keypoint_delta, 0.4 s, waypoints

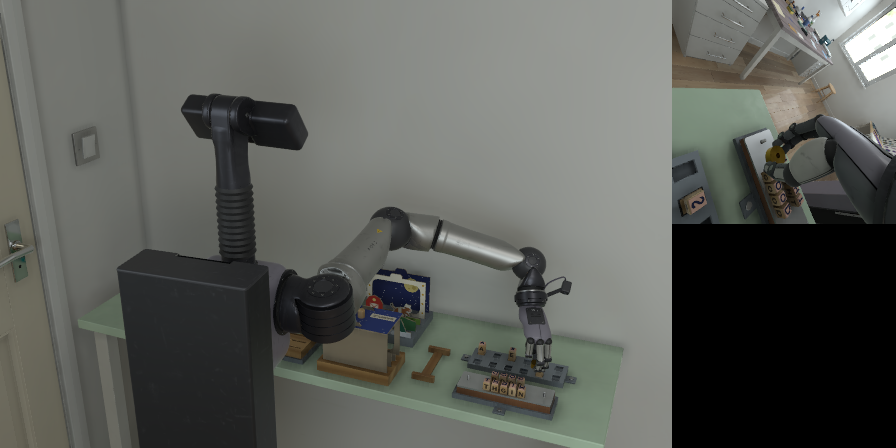R 398 831 1347, -1 100 2, 0 2 -100, 19, tips 13 22 104, 20 53 105, 6 54 105, -8 36 47. Base. Camera 917, 0 36 93, 100 1 0

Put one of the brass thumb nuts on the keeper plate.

R509529467495501479509499510t503512497i499493498m500495498r500501500 B500500500
